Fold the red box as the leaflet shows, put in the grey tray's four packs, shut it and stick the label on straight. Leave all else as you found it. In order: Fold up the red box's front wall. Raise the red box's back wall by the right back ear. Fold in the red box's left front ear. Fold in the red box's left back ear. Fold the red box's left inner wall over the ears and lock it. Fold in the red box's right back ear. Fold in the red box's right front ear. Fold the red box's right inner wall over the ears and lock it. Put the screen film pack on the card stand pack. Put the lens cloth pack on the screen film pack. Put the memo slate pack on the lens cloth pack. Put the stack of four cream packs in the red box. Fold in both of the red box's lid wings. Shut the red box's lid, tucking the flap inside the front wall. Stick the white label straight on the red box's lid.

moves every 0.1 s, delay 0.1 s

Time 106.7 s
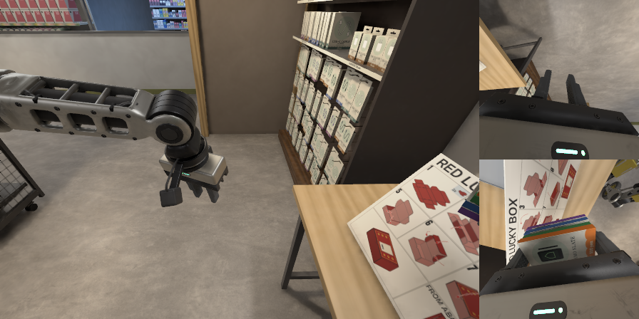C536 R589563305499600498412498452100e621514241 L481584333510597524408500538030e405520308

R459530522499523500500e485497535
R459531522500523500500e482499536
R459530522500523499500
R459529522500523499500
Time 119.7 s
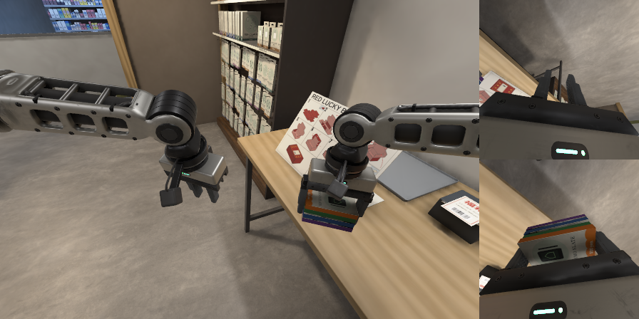C536 R546593327499600496404500529100e595519279 L481584333510597524408500538030e405520309

B493500496
B494500496
B496500497
B497500498
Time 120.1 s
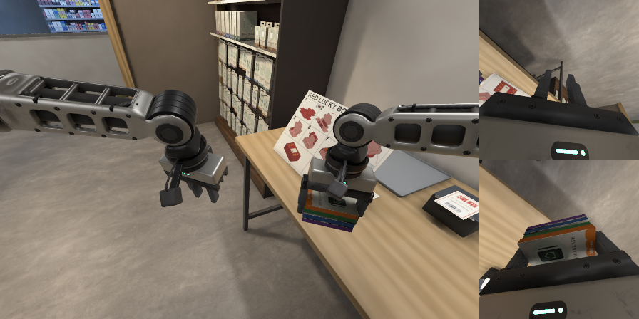C536 R546593327499600496404500529100e595519279 L481584333510597524408500538030e405520309

hold
hold
B499500499
B496500498
B494500497
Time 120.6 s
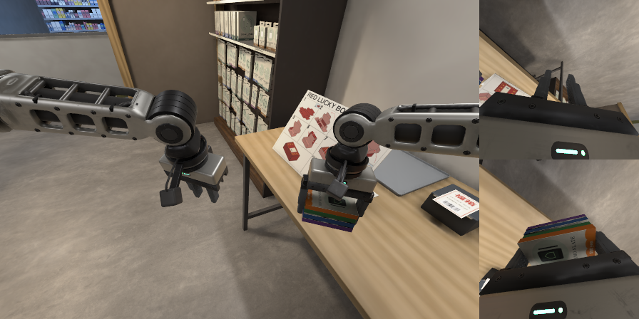C536 R546593327499600496404500529100e595519278 L481585333510597524408500538030e405520308

B493500496
B493500495
B492500495
B491500495
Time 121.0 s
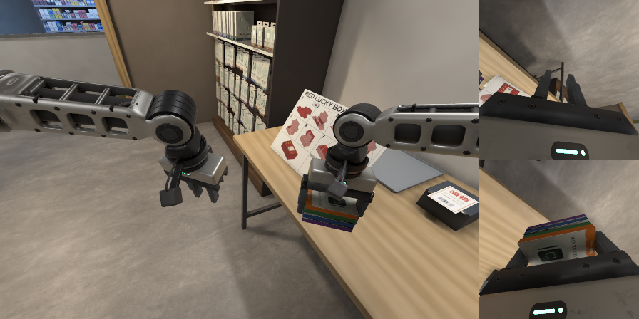C536 R546593327499600496404500529100e595519278 L481584333510597524408500538030e405520308

B490500494
B489500494
B489500494
B490500494
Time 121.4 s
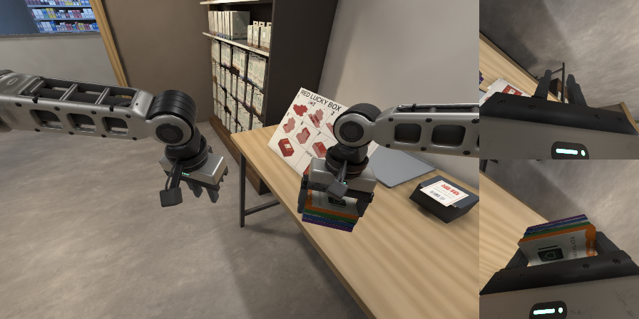C536 R546593327499600496404500529100e595519278 L481584333510597524408500538030e405520308

B491500494
B491500495
B492500495
B493500496
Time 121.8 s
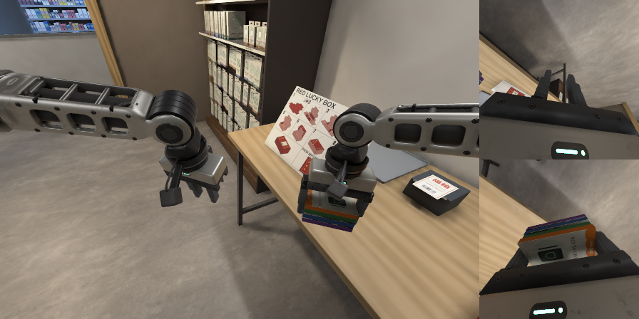C536 R546593327499600496404500529100e595519278 L481584333510597524408500538030e405520308

B494500496
B496500497
B497500498
hold
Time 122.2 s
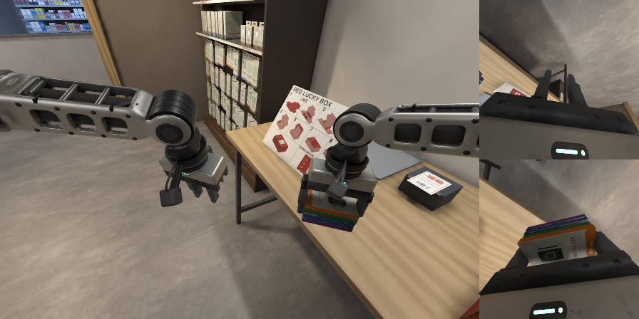C536 R546593327499600496404500529100e595519278 L481584333510597524408500538030e405520308

hold
B498500499
B496500498
B495500497
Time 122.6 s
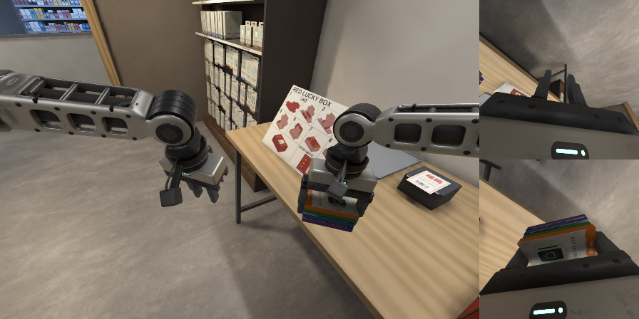C536 R546593327499600496404500529100e595519278 L481585333510597523408500538030e405520308

B494500496
B492500495
B491500495
B491500495
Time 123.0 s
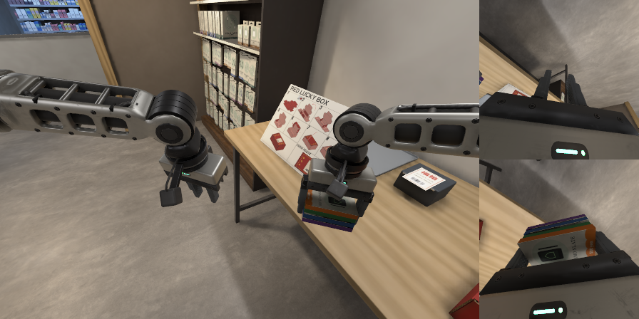C536 R546593327499600496404500529100e595519278 L481584333510597524408500538030e405520308

B490500494
B490500494
B490500494
B490500494
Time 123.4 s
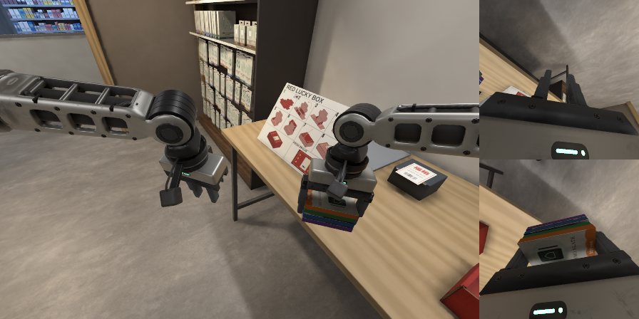C536 R546593327499600496404500529100e595519278 L481584333510597524408500538030e405520308

B490500494
B491500495
B492500495
B493500496
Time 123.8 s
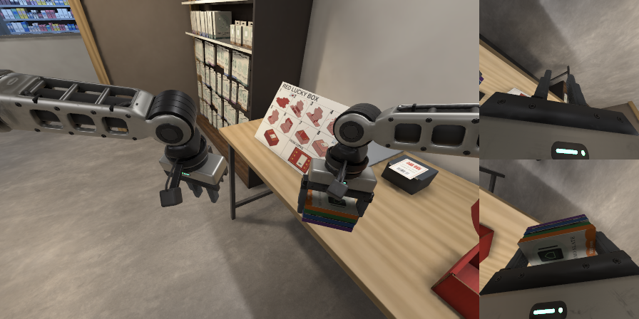C536 R546593327499600496404500529100e595519278 L481584333510597524408500538030e405520308

B494500497
B496500498
B498500498
hold
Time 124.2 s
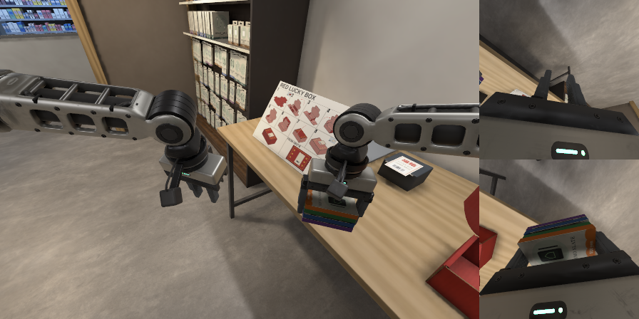C536 R546593327499600496404500529100e595519279 L481584333510597524408500538030e405520309

B498500499
B496500498
B493500496
B491500494
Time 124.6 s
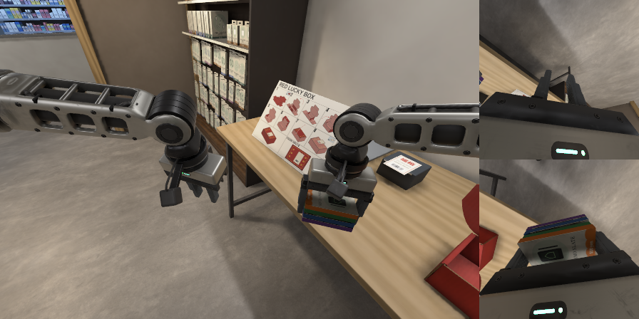C536 R546593327499600496404500529100e595519278 L481584333510597524408500538030e405520308

B489500493
B487500492
B485500492
B484500491
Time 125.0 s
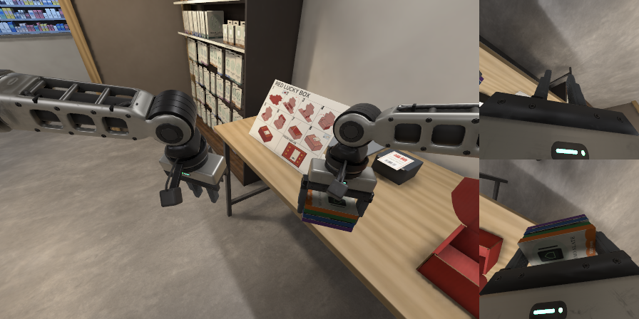C536 R546593327499600496404500529100e595519277 L481584333510597524408500538030e405520308

B483501490
B484501490
B484500491
B486500492
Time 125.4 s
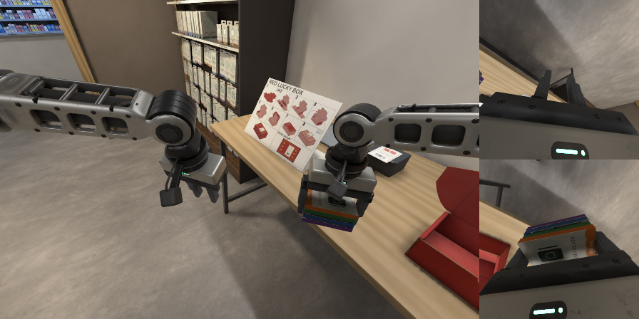C536 R546593327499600496404500529100e595519277 L481584333510597524408500538030e405520308

B487500492
B489500493
B491500495
B494500497
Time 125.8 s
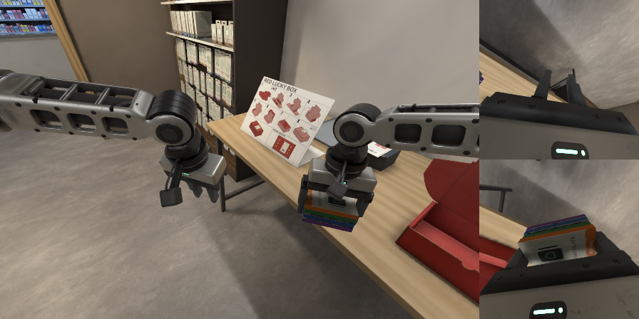C536 R546593327499600496404500529100e595519278 L481584333510597524408500538030e405520308

B497500498
hold
B502500497
B504500495
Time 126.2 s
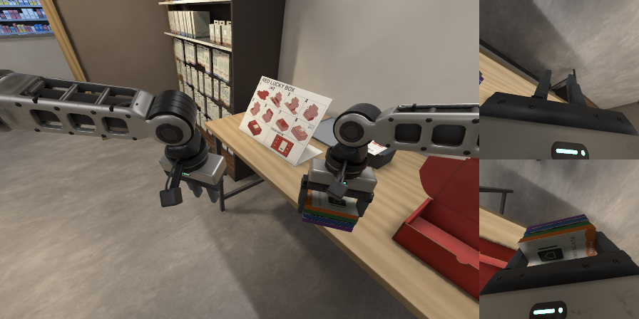C536 R546593327499600496404500529100e595519279 L481584333510597524408500538030e405520309

B505500492
B506500490
B507500488
B508500486
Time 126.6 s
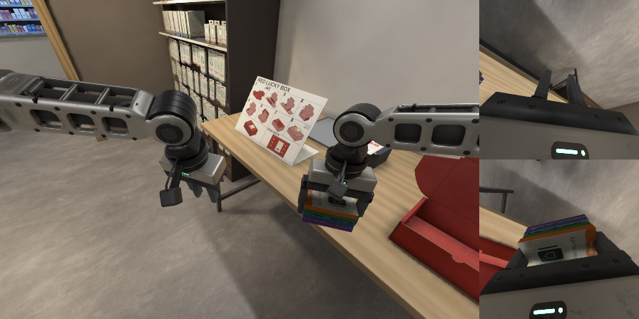C536 R546593327499600496404500529100e596519279 L481584333510597524408500538030e405520309

B509500485
B510500484
B511500484
B510500484
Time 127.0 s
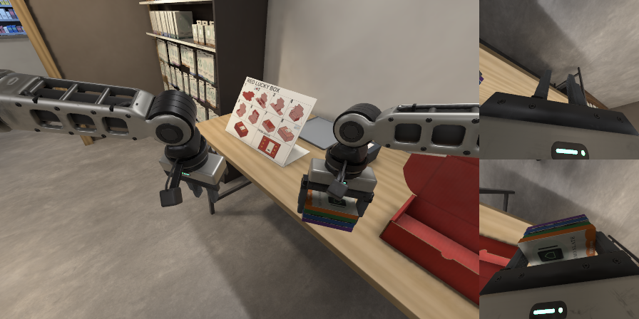C536 R546593327499600496404500529100e596519279 L481584333510597524408500538030e406520310

B510499484
B509499485
B509500486
B508500488
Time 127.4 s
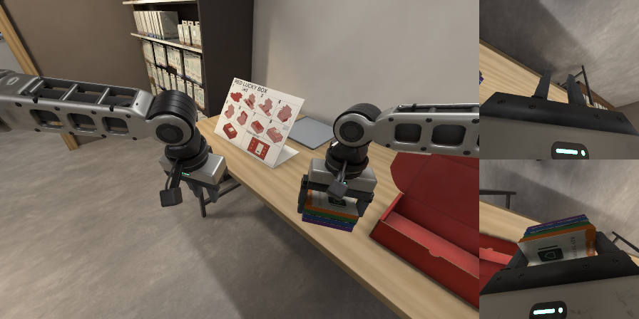C536 R546593327499600496404500529100e595519278 L480584333510597524408500538030e405520309

B506500490
B504500492
B503500494
hold
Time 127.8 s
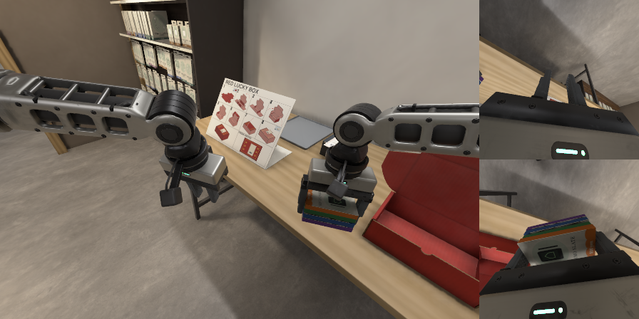C536 R546593327499600496404500529100e595519279 L481584333510597524408500538030e405520309

B501500499
B502500497
B504500494
B505500492
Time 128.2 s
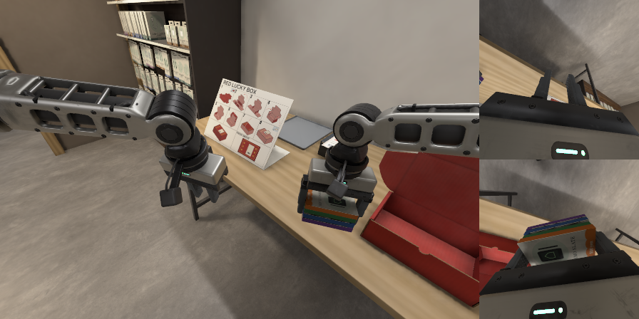C536 R546593327499600496404500529100e595519279 L481584333510597524408500538030e405520309

B506500490
B507500488
B509500486
B510500485
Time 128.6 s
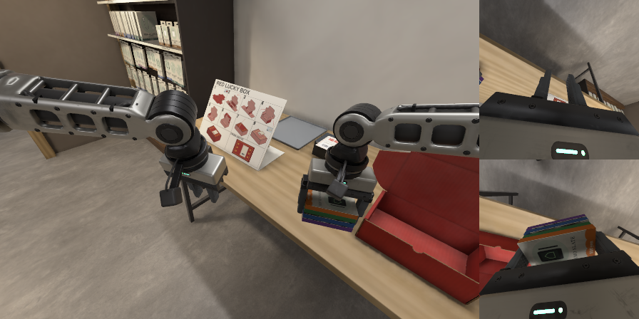C536 R546593327499600496404500529100e596519279 L481584333510597524408500538030e406520310

B510500484
B510500483
B510500483
B510500484
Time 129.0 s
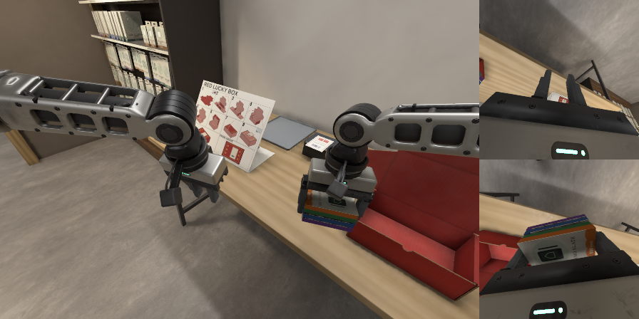C536 R546593327499600496404500529100e596519279 L481584333510597524408500538030e406520310

B510500485
B509500487
B507500488
B506500490
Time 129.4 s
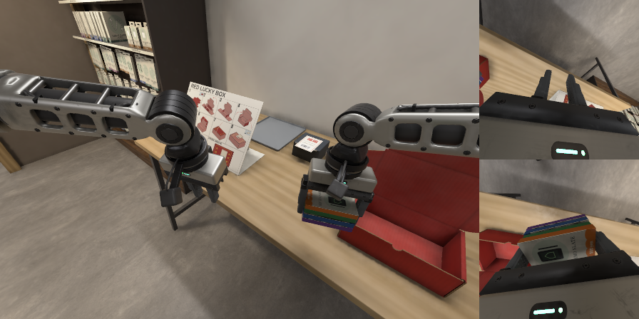C536 R546593327499600496404500529100e595519278 L481584333510597524408500538030e405520309

B504500492
B503500495
hold
B501500499
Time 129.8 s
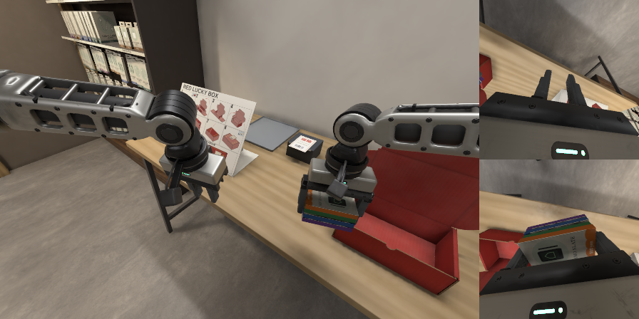C536 R546593327499600496404500529100e595519279 L481584333510597524408500538030e405520308

B502500497
B504500494
B505500492
B506499489
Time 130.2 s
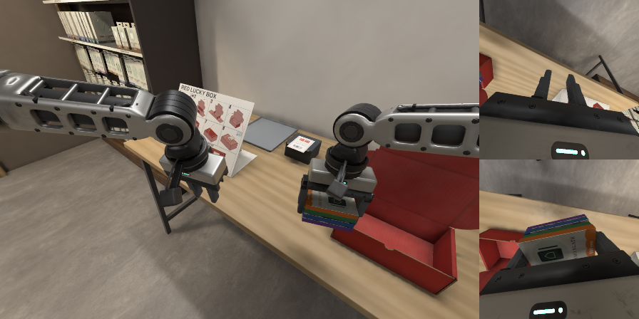C536 R546593327499600496404500529100e595519279 L481584333510597524408500538030e405520309

B508499487
B509500486
B510500485
B510500484
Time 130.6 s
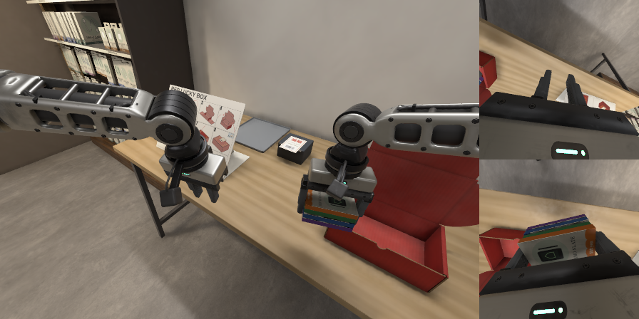C536 R546593327499600496404500529100e596519278 L480584333510597524408500538030e405520309

B510500483
B510500483
B510500484
B509500486
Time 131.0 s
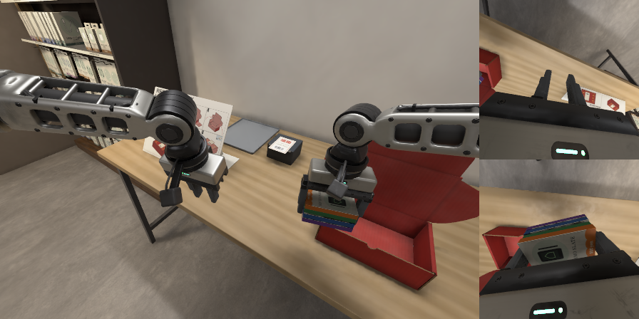C536 R546593327499600496404500529100e596519278 L481584333510597524408500538030e405520309

B508500487
B507500488
B506500490
B504500493
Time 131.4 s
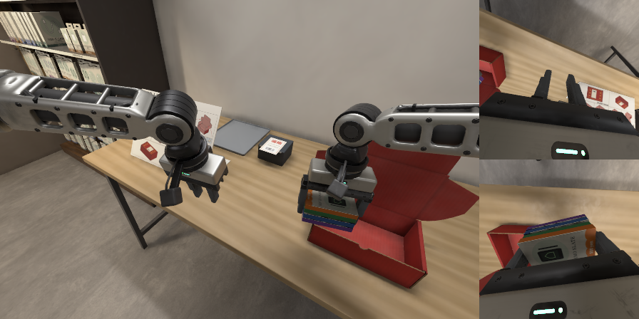C536 R546593327499600496404500529100e595519278 L481584333510597524408500538030e405520309

B503500496
hold
B501500499
B502500497
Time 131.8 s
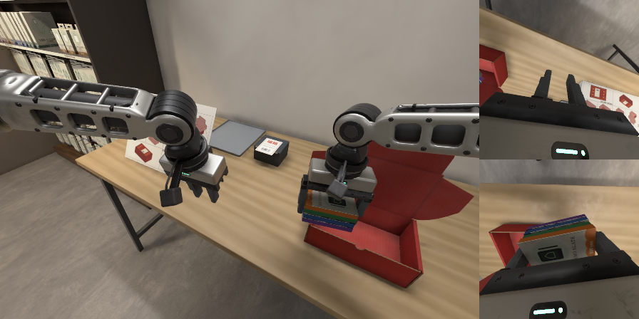C536 R546593327499600496404500529100e595519278 L481584333510597524408500538030e405520308

B504500493
B506500491
B507500489
B508500487
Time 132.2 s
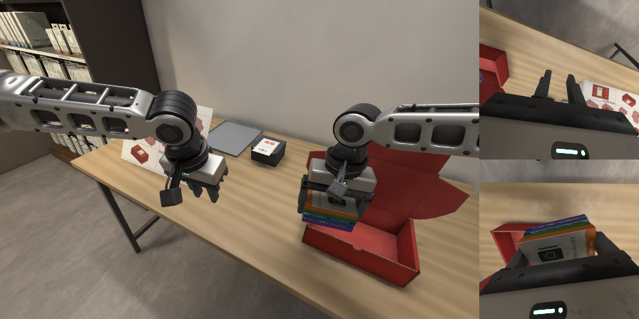C536 R546593327499600496404500529100e596519278 L481584333510597524408500538030e405520309

B509500485
B510500484
B510499484
B510499484
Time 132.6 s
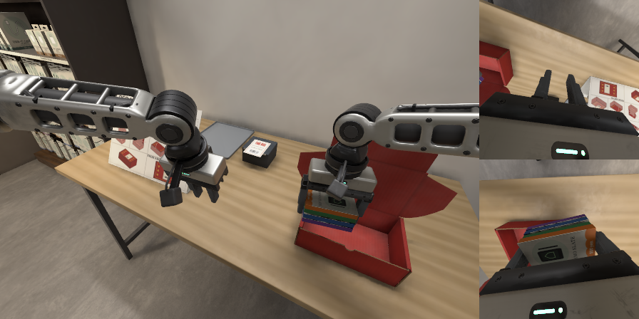C536 R546593327499600496404500529100e596519278 L481584333510597524408500538030e406520309

B510500484
B510500484
B509500485
B508500487
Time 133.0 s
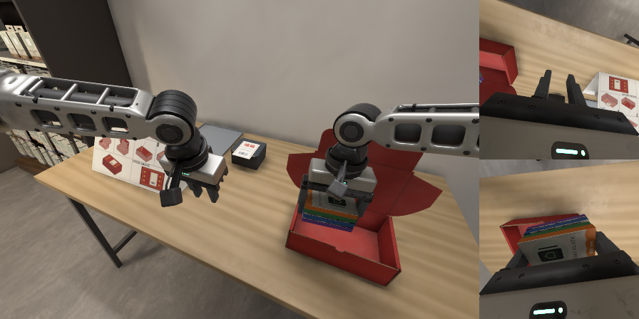C536 R546593327499600496404500529100e596519278 L481584333510597524408500538030e406520309

B506500489
B505500492
B504500494
B503500496
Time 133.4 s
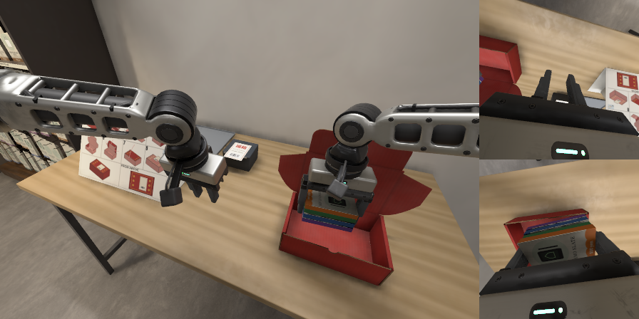C536 R546593327499600496404500529100e595519279 L481584333510597524408500538030e405520309

hold
B502500497
B504500494
B506500490
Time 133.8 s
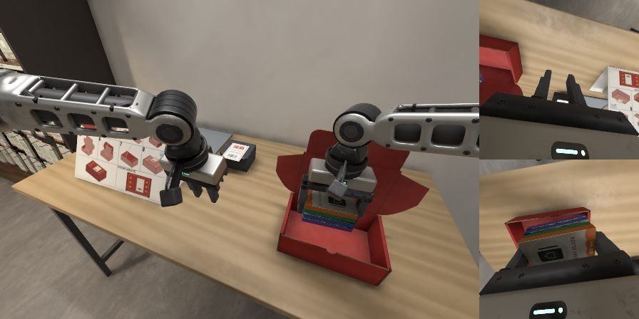C536 R546593327499600496404500529100e596519279 L481584333510597524408500538030e405520309

B508500487
B509500485
B510500485
B509500485
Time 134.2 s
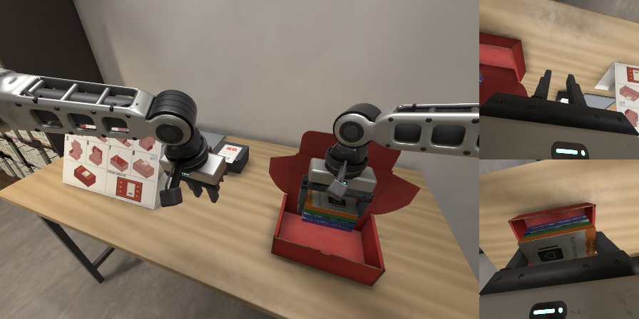C536 R546593327499600496404500529100e596519279 L481584333510597524408500538030e405520309

B508500487
B506500490
B504500494
hold
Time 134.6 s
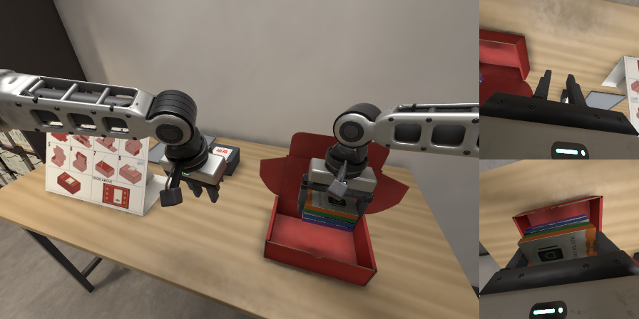C536 R546593327499600496404500529100e595519278 L481584333510597524408500538030e405520309

hold
R500502501
R504516510
R507531518
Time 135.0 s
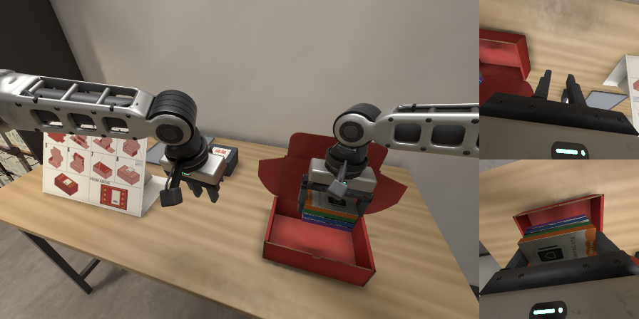C536 R546594327499600497404500529100e595521280 L481584333510597524408500538030e405520309

R507539520
R506541517
R504543511e489523508
R502544506
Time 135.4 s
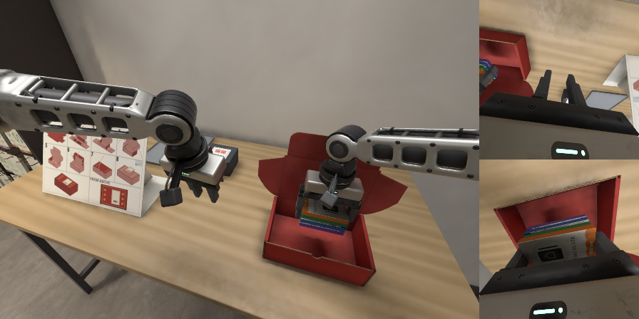C536 R549612335499600496404500529100e590532284 L481584333510597524408500538030e405520308

R501544503
R501542502
R501534502
R500524501501500500511
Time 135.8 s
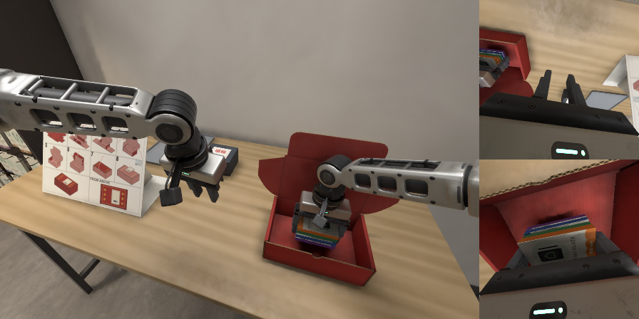C536 R550630336499600496404500529100e586543285 L481584333510597524408500538030e405520308

R500512501
R500504500
hold
hold
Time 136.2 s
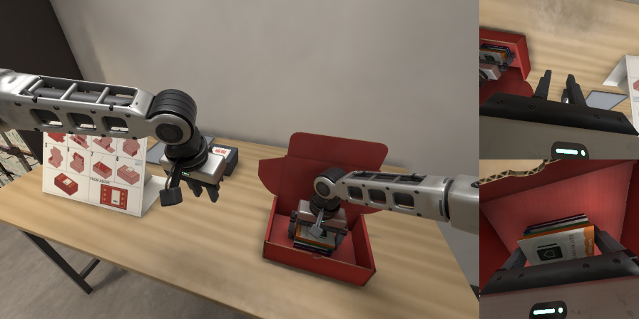C536 R550635337499600497404500529110e585545285 L481584333510597524408500538030e405520308

R500500500
R500496500500500500495 L501500501500501500510
R499477499e505482500 L506499507501508497500
R499457498500500500495 L511498514502516495500
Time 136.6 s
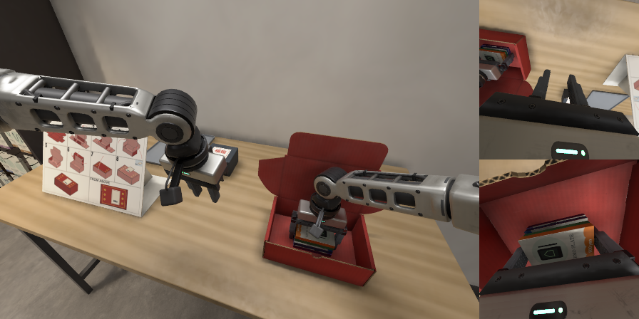C536 R550631336499600497404500529105e586543285 L482584334513596523410501543040e404521308

R500447497 L513498517503519494500
R503447496500500500495 L514498517503520493500
R510451493501496501500e520468486 L514498518503520493500
R518457488504490503500 L514498517503520493500
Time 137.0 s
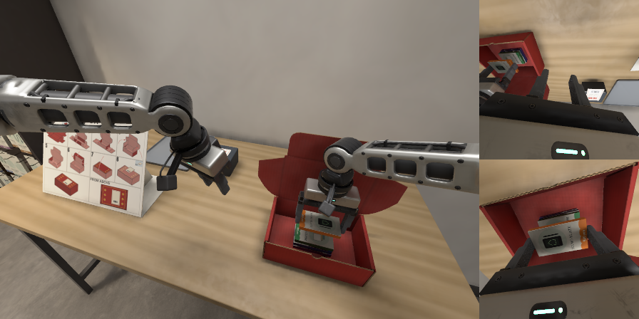C536 R551609335498600498404499527099e593529281 L487583342529593521426507567040e404523308

R527466484508482505500 L515497517503520493500
R533474482511475507495 L515498517503520494500
R538481479513472508500 L515498517503520494500e506505505
R541484479513471508500 L514498517503520493500e508506506
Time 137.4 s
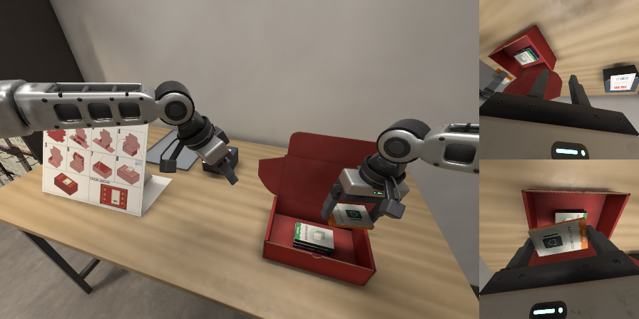C536 R565596327487598512401488492098e612524263 L494582349543589514450510586040e406527310

R542486479513471507500 L514497517503520493500e510508507
R541487483514471507500 L514499517503520493500
R539488492514471508500 L514498518503520493500
R537488502513471508500 L514498517504520494500
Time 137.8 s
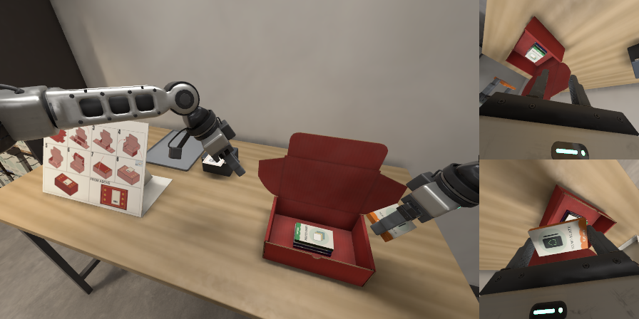C536 R583591320469592522415484449098e624529241 L500582357555584503479510597040e411531314

R534490515514471507500 L514498517504520494500
R530492525514471507500 L514499517503520493500
R526494531513473506500 L513499516503518494500
R522496534512476506500e485507540 L511498515503517495500
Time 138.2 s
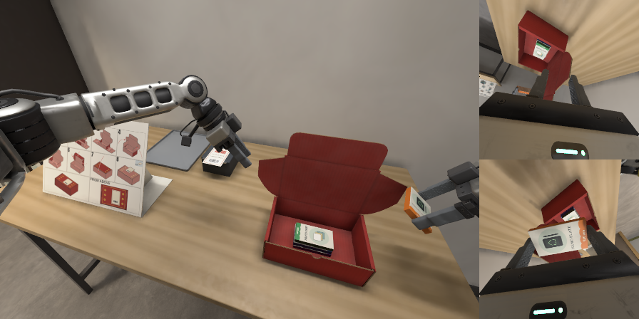C536 R596587329449583522446489417098e623534245 L506581364561578490508506600040e421537318

R519497532510479505500 L510497514502515495500
R516496528509483503500 L510499512502514495500
R511498519507488502500 L507500509502510496500
R506499509504494501500 L504499504501505498500
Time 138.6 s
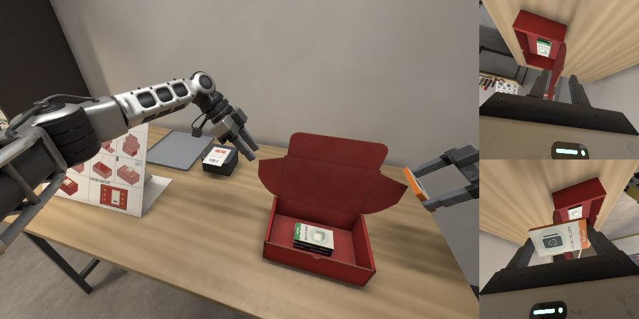C536 R602586340439577517470497405098e613537262 L510580369564574480528502596040e433539321

L501499501
hold
hold
hold
hold
